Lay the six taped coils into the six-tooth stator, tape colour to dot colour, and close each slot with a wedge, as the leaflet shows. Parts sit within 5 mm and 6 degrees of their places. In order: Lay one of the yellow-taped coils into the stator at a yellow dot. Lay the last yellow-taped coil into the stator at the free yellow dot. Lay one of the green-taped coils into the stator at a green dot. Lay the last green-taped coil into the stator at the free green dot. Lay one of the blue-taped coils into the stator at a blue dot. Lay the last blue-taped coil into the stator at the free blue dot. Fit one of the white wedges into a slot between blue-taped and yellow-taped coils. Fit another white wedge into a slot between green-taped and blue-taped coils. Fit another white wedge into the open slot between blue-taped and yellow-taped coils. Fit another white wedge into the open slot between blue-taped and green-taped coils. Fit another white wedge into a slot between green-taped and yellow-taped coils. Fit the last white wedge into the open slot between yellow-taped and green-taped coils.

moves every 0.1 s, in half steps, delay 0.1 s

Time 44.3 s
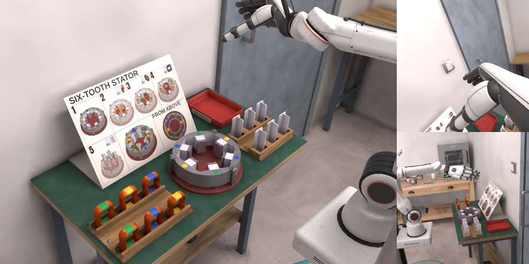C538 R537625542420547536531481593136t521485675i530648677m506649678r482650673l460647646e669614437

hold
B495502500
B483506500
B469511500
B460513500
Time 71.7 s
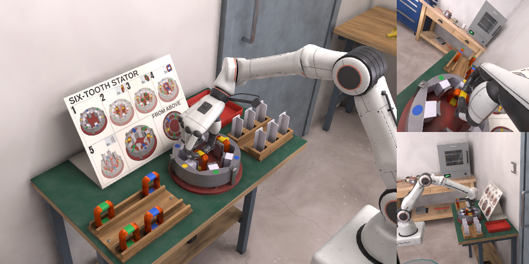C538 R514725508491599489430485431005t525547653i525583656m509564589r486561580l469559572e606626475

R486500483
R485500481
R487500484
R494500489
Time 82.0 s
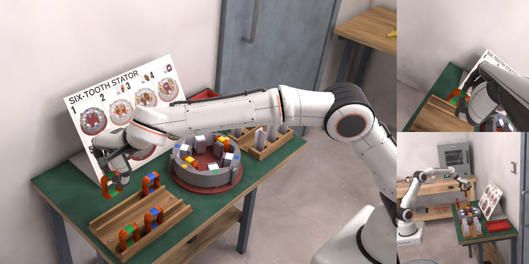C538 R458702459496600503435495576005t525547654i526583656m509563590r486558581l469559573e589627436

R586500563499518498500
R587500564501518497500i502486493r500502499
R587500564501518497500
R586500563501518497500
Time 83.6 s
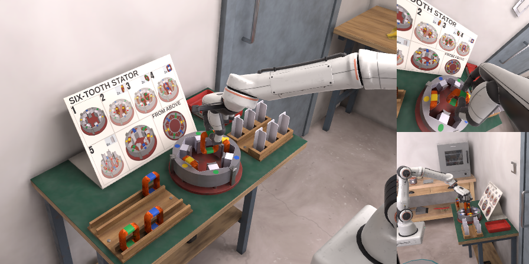C538 R524704509498600504477495597005t524547654i526583657m509564589r486561579l469559572e630608442

hold
R503510501502502499500
R503524501503502501500
R503540501
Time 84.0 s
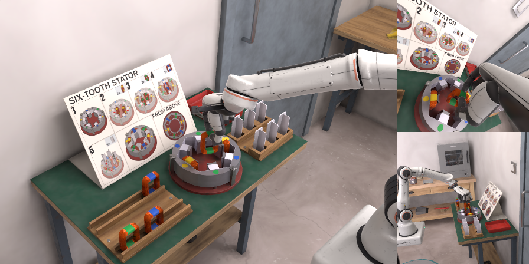C538 R524705509499600505477495597005t525547654i526583657m509564589r486561579l469559572e629608442

R503548501
R503554501
R502552499
R504544498498500501500
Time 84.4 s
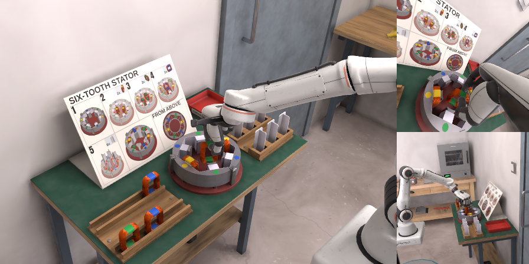C538 R524716509499600506477494597005t524547654i526583657m509564589r486561579l469559572e625609443

R504532498495500498500
R503522501492500498500
R501512502490500499500
R504504498490500499500
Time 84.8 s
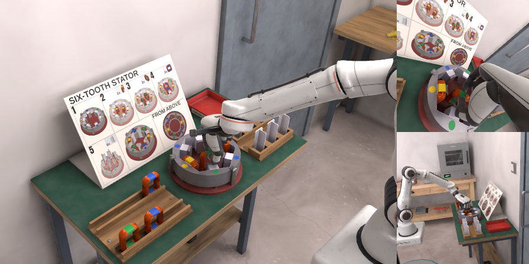C538 R524725508500600502477498597005t525547654i526583657m509564589r486561579l469559572e621610445

R505500493493500499500
R508500485
R509498479
R510498476
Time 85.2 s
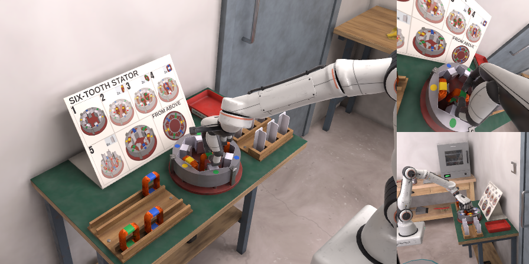C538 R524726507501600497477503597005t524547654i526583656m509564589r486561579l469559572e621610445

R507498476
R508498477
R507500480
R505498488
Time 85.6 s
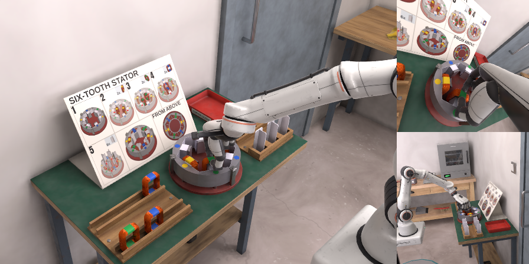C538 R526725502500600498478502597005t525547654i526583656m509564589r486561579l469559572e623609444

hold
hold
R501498502504500500500t502511495i501490495
R501498502511498503500t500504499i500496499
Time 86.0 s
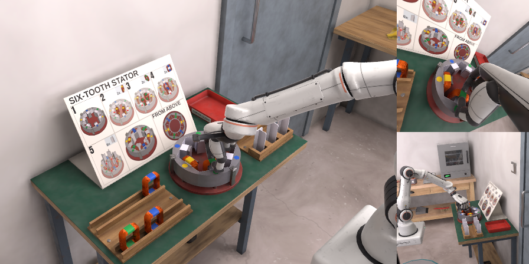C538 R526726500500600497477503597005t524547654i526583656m509564589r486561579l469559572e624609443

R502496499519498506500t500499500i500501500
R502496499524498507500
R502498499516498505500t500498500i500502499
Rt500498500i500502500
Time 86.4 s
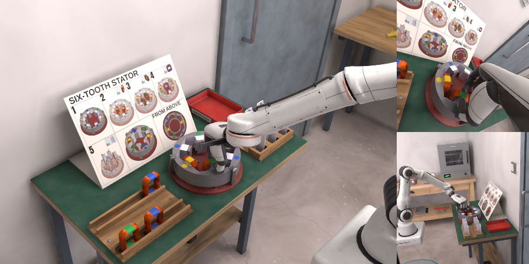C538 R526725501497599510476489597008t524545655i526584657m509564589r486561579l469559572e625609441

Ri500503500
Rt500497500i500502500
hold
Rt500500501i499500500m500499504r500499503l500499503
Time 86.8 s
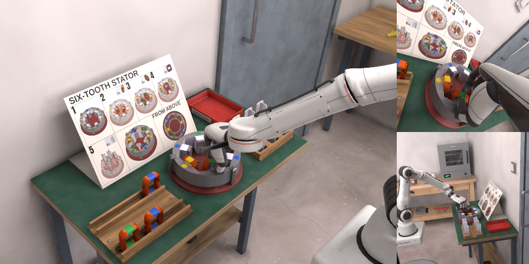C538 R526725501496599513476487596011t524544654i526587657m509564589r486561579l469559572e625609441

Rt500501501i499495500m499498517r500496514l501496512
Ri500495500
Ri500495500l501498508
Ri500498500
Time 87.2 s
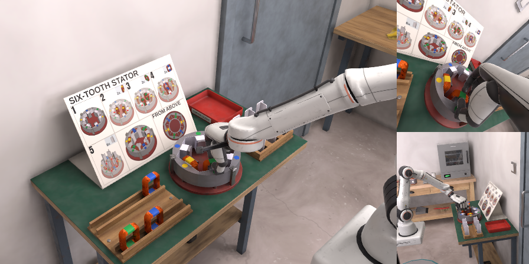C538 R526725501496599512476487596008t524543654i525584657m509561603r486557591l469556582e625609441

Rt501506498i501495497m500501499r500500499l501500499
Rt501512496i502490494m500500496r500500496l501501496
Rt502515494i503486492m500500495
Rm500500495r500500496l501501496
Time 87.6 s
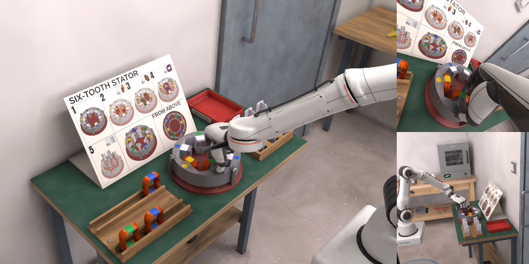C538 R526725501496599512476487596005t524546653i526582656m509562602r486557591l470556582e625609441

R501498502494500497500t501514495m500500495r500500496l501501497
R501498502481500494500m500500496r500500496l501501497
R502498495479500495500m500500496r500501496l500501497
R506498486t502514494m500500496r500501496l500500497
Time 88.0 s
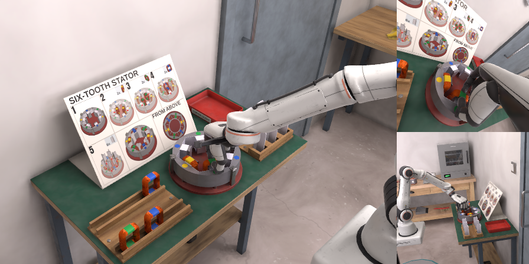C538 R526725500499600504476496597005t524546654i526582656m509562596r486557586l470557578e624609442

R507498480500500500500t502515494m500500496r499501496l500501497
R507498480508500502500i502487494m500501496r499501496l500501497
R504498486508500502500
Rm500502498r500502498l500501498
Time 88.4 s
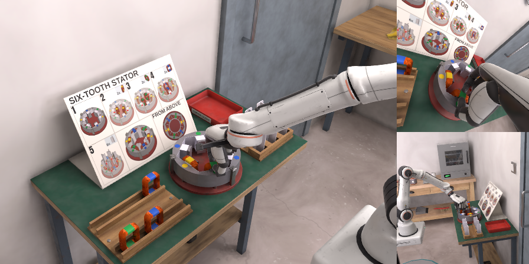C538 R527725497499600506476494597005t525546654i526582656m509562591r486558581l469558574e626608441

R502498499500500500500
hold
Rt502514494r499502499
Rt501507497i501494497r500501500
Rt500499500i500499500r500499500
Ri500501500
R502498499t500498500i500501500
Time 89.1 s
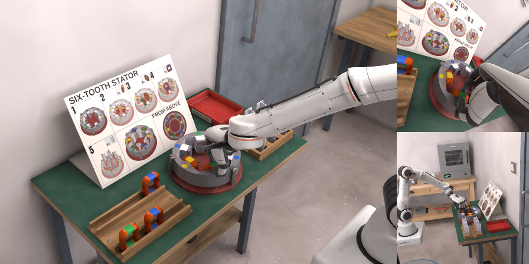C538 R527725496498600507476493597008t525545655i526583656m509564589r486560580l469559572e626608441

Rt500498500i500502500
Rt500497500i500503500
Rt500494500i499509500m500498507r500499503l500500504
Rt500497500m500497510r500498508l500498504
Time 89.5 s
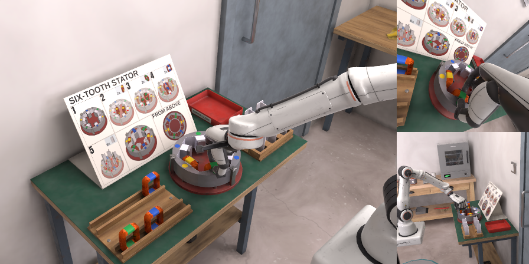C538 R527725496498600506476493597012t524542655i526587657m509564590r486559580l469559572e626608441

Ri499505500m500498511l501497508
Ri499501500m500500508l501498504
Rm500501505r500500503
Rm500501503r500500503l500500502
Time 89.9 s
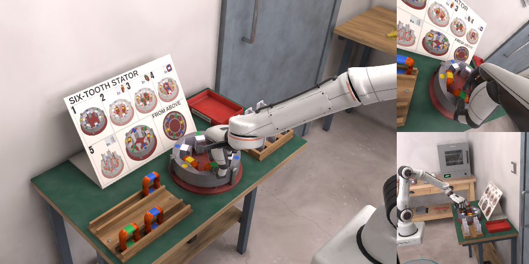C538 R527725496498600506476493597017t524539655i524593657m509561603r486557588l469556579e626608441

Rr500500503
R503496501m500500501r500500503l500500502
R502480499m500500501r500500503l501500502
R500454496r500500503l501500502
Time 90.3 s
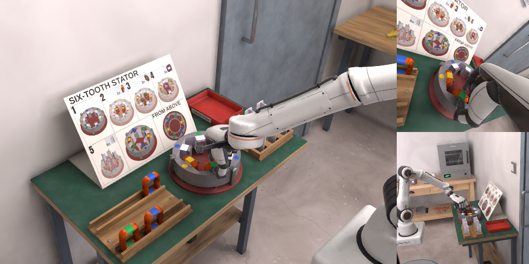C538 R527724496499600506476494597017t524540655i524593657m509562605r486557592l469556582e626608441

R480448475500494500500l501500502
R450462445500486500500l500499502
R429480423499482498500
R420492411499480498500
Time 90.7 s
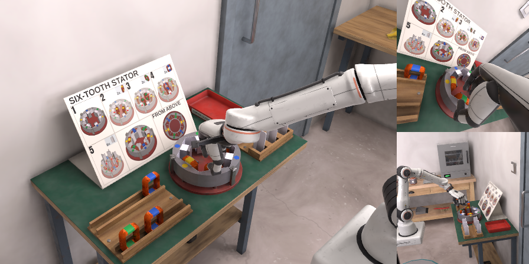C538 R519715488498600506470493595017t524540655i524594657m509562605r486557594l470556584e628608439

R420500411498478501500
R420502411498478501500
R420500411498478501500
R417500409496478502500
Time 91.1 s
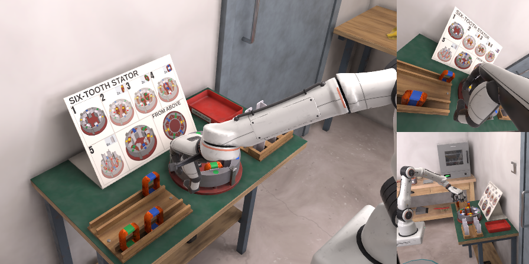C538 R501715468498600506455494589017t524540655i524594657m509562605r486557594l469555585e618611437

R417498409496478502500
R419498412496478502500
R420500411496478502500
R422500415497480504500
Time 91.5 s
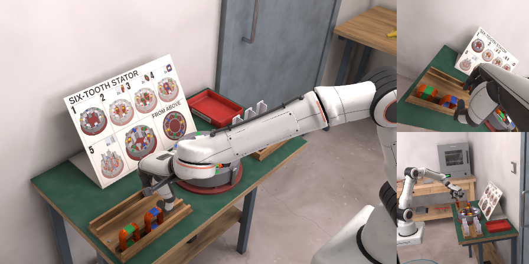C538 R483715448498600505441495581017t524540655i524594657m509562605r486557594l469555585e606616432

R434498429497482504500
R453498446497486504500
R473498471497492504500
R491498491
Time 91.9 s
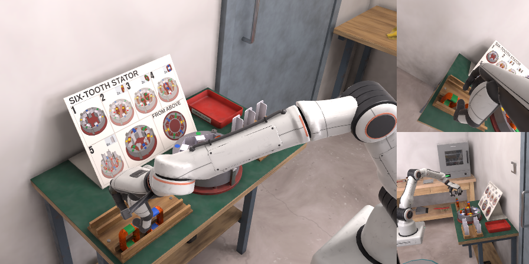C538 R470715433497600504432495573017t524540655i524594657m509562605r486557594l469555585e596622427

hold
hold
R503500501
R503512501500500500500
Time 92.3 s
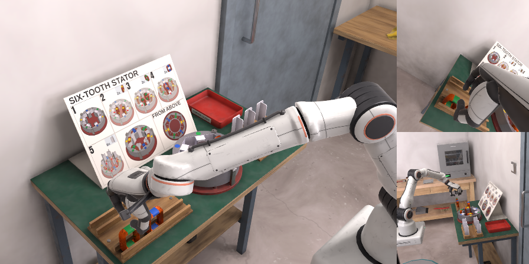C538 R469715433496600503432495573017t524540655i524594657m509562605r486557594l469555585e595622427

R503524501
R503532501
R503534501
R503532501
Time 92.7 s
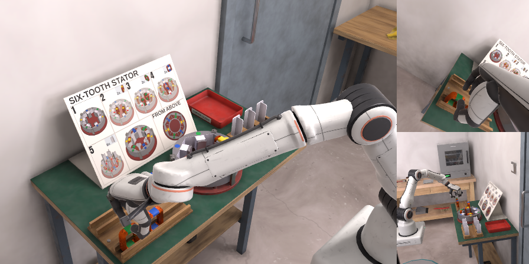C538 R469721433497600503432495573017t524540655i524594657m509562605r486557594l469555585e594623427

R503526501
R503512501
hold
hold
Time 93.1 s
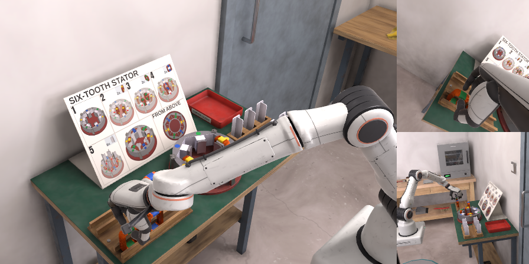C538 R469726433497600504432495573017t524540655i524594657m509562605r486557594l469555585e592625427

Rt500503500i500497500
Rt500505500i501495500
Ri501495500
Rt500503500i501495500
Ri500495500
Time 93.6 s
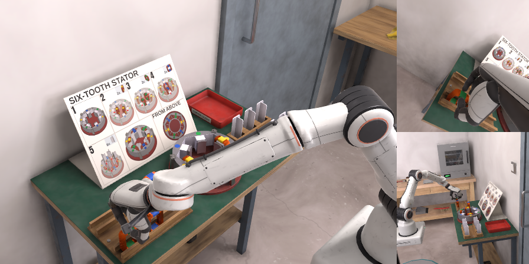C538 R469726433497600503432495573010t525544655i525589657m509562605r486557594l469555585e592624427

Rt500502500i500495500
Rt500503500i500495500
Rt500501499i500498499
Rt501507496i502493496m500500497r500500497l501501497
Rt501512494i502488493m500499495r500500496l501501496
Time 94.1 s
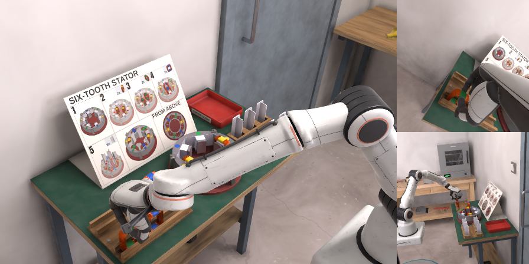C538 R469726433497600503432495573007t524545655i525585657m509562605r486557594l469555585e592624427

Rt501514494i502487493r500500496
Rt501514494i502486493m500500495r500500496l501501496
R503490501m500500495r500500496
R503470501t502514494m500500496r500500496l501501497
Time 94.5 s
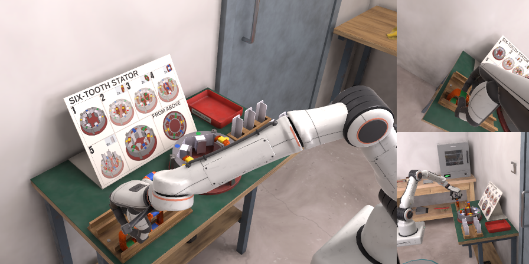C538 R469726433497600504432495573004t524547654i526583656m509561600r486557589l470556580e592625427

R502444499m500500496r499501496l500501497
R502422499m500500496r499501496l500501497
R505416504m500500496r500501496l500501497
R514418522500504500500m500501497r500501496l500501497
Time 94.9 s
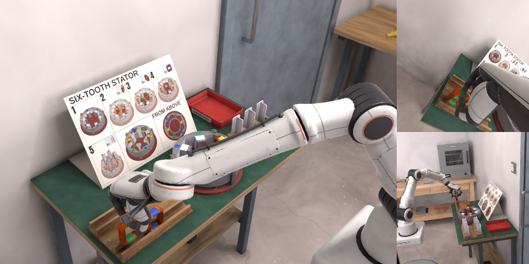C538 R469716433496600504432495573004t525547654i526583656m509561594r486558584l470558576e595622427

R525430541500508500500
R540456565500510500500m500502498r499502498l500501498
R550484580499512498500
R552496588499516498500
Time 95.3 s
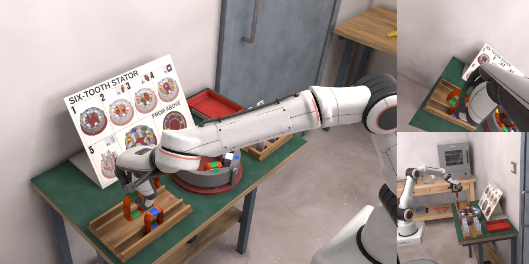C538 R474702442496600504435495576005t525547654i526583656m509563590r486559580l469559573e602617430

R553498590500516500500m500501499r500502499
R555500589502516499500
R555500589502516499500
R553500590502516499500
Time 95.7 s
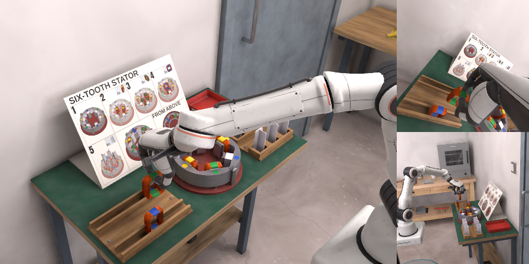C538 R486702461497600503444495583005t525547654i526583656m509564589r486561579l469560572e610613435

R552500588502516499500
R555500589502516499500
R555500589502514499500
R555500589502514499500
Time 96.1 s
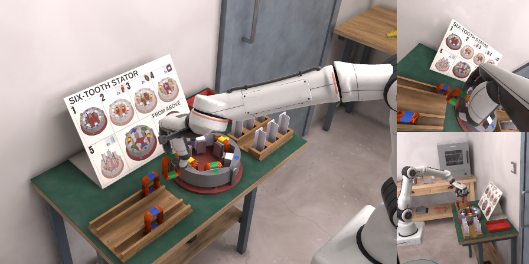C538 R497703480497600504455495589005t525547654i526583656m509564589r486561579l469560572e617611439

R554498587502516499500
R552500588502516499500
R553500590502516499500
R554500587502516499500
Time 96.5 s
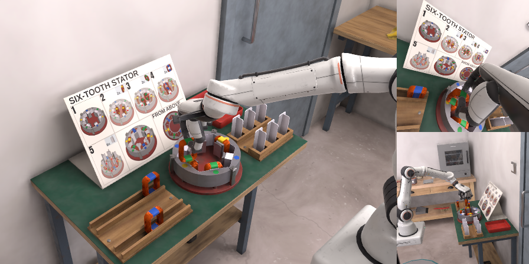C538 R508704500498600504465496593005t525547654i526583656m509564589r486561579l469560572e621610443

R551498582502516499500
R541498567502512499500
R530498547502508499500
R515498524
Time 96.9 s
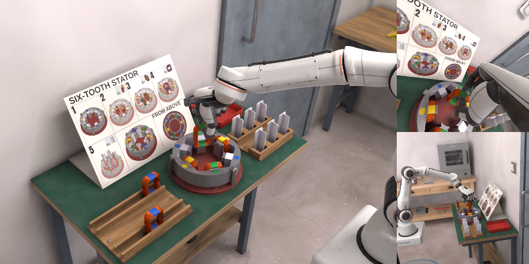C538 R518704518499600504475496597005t525547654i526583656m509564589r486561579l469560572e623610446

hold
hold
hold
hold
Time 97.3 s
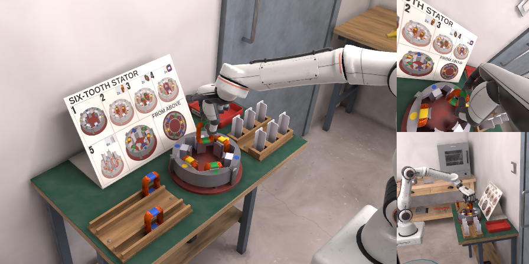C538 R520705521499600504477496597005t525547654i526583656m509564589r486561579l469560572e623610446

hold
R504508498503500501500
R503522496503498501500
R503540496
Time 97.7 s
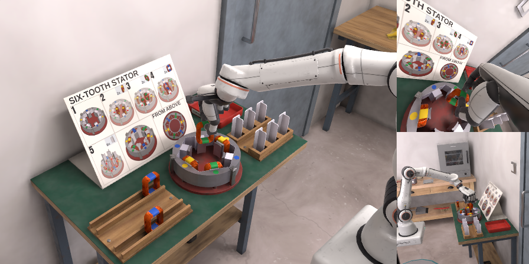C538 R520705521499600505477495597005t525547654i526583656m509564589r486561579l469560572e623610446

R502548499
R503552501
R504552500503500501500
R504544498505500502500
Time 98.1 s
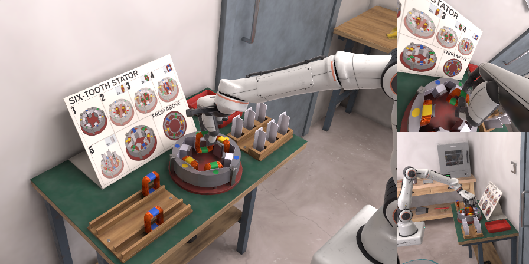C538 R520716521499600506476494597005t525547654i526583656m509564589r486561579l469560572e619611448

R504534498506500503500
R502522499509500504500
R502514499511500503500
R501504502510500501500
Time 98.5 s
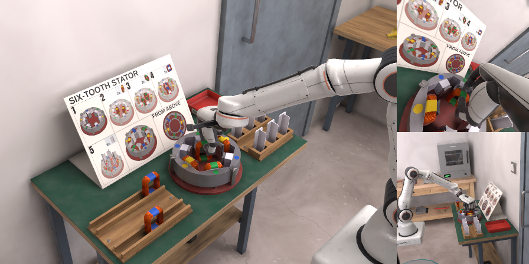C538 R520725521498599510476489596005t525547654i526583656m509564589r486561579l469560572e617612448

R501500506505500502500
R499498514
R498498522501500502500
R496498522
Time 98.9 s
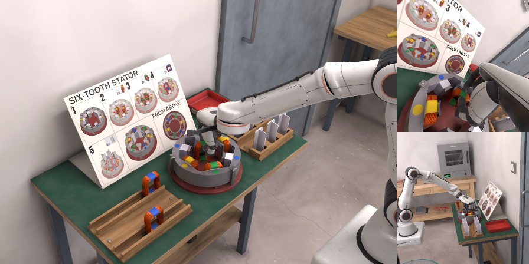C538 R520726523497599515476485596005t525547654i525583656m509564589r486561579l469560572e615612449

R497498524
R496498522
R496498518
R499498512
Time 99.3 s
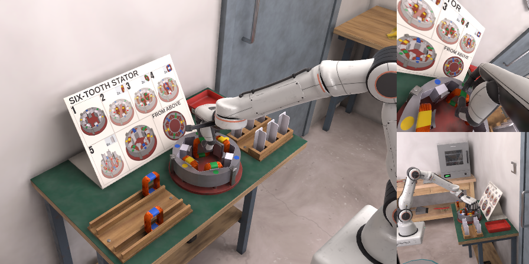C538 R518726528496599515476485596005t525547653i525583656m509564589r486561579l469560572e614613451

hold
hold
hold
R503498501495502498500t501507498i501493497
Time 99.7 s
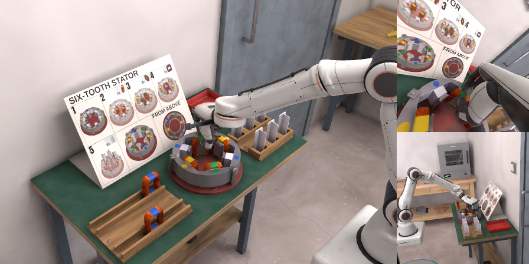C538 R518726529496599515476484596005t525547653i525583656m509564589r486561579l469560572e613614451

R503496501486502496500t500500499i500499500
R502496504477502494500t500499500i500501500
R501494506472502495500t500499499i500502500
R502496504480500497500t500499499i500502500
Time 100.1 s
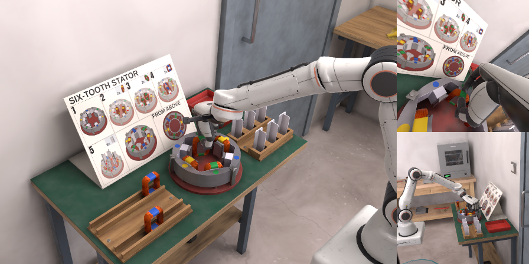C538 R518725529499600505477494597008t525545654i525584656m509564589r486561579l469560572e612614453

Ri499502500
Rt500499500i499502500
hold
Rt500504501i500498501m500498517r500496515l501496513
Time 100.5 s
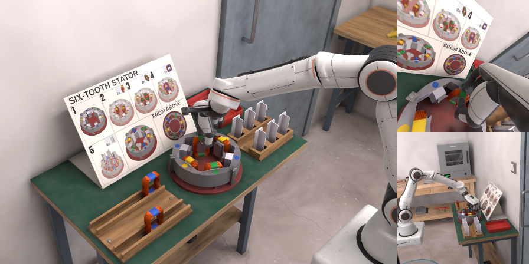C538 R518725529501600497477503597010t524544653i525586656m509564589r486561579l469560572e612615455

Rt500506501i500496501
hold
Rt500502499i500498499r500500502
Rt501507496i502493495m500500497r500500497l501500497
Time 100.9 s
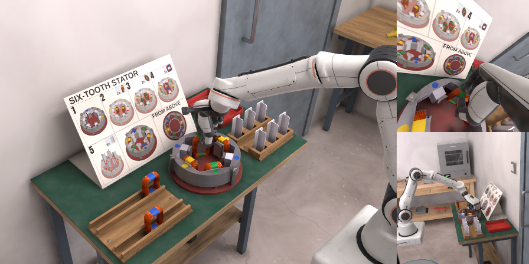C538 R518725529500600497477503597006t524547655i525585657m509562605r486557594l470556584e612615455

Rt502513494i503487493m500499495r500500496
Rt502514494i503487493r500500496l501501496
R503496501511500503500i502487494m500500495r500500496l501501496
R501496502522500506500m500500495r500500496
